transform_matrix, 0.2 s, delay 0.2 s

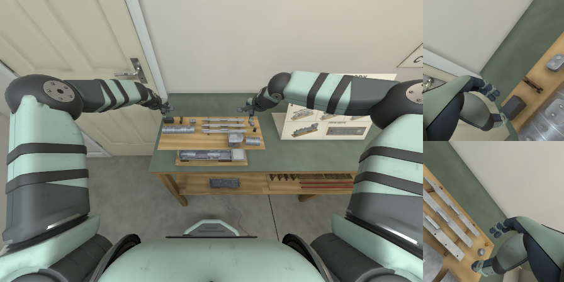R 596 -171 984, 0 -1 -100, 100 0 0, 58, tips 13 4 105, 20 74 105, 5 75 105, -8 34 55. L 660 232 932, -1 1 -100, -100 1 1, 32, tips 12 -17 104, 20 -62 105, 5 -62 105, -8 -34 55. Base. Head 0 55. Camera 128 0 1453, 57 0 -82, 0 -100 0
right matrix: -0.001 1.000 0.000 0.596 1.000 0.001 -0.009 -0.171 -0.009 0.000 -1.000 0.984; gripper: 0.058; thumb: 0.013 0.004 0.105; index: 0.020 0.074 0.105; middle: 0.005 0.075 0.105; ring: -0.008 0.034 0.055
left matrix: -0.011 -1.000 -0.005 0.660 -1.000 0.011 0.014 0.232 -0.014 0.006 -1.000 0.932; gripper: 0.032; thumb: 0.012 -0.017 0.104; index: 0.020 -0.062 0.105; middle: 0.005 -0.062 0.105; ring: -0.008 -0.034 0.055
base: 0.000 0.000 0.000
head: -0.001 0.961

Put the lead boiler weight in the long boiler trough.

right matrix: -0.001 1.000 0.000 0.596 1.000 0.001 -0.010 -0.171 -0.010 0.000 -1.000 0.984
left matrix: -0.014 -1.000 -0.002 0.660 -1.000 0.013 0.017 0.232 -0.017 0.002 -1.000 0.914
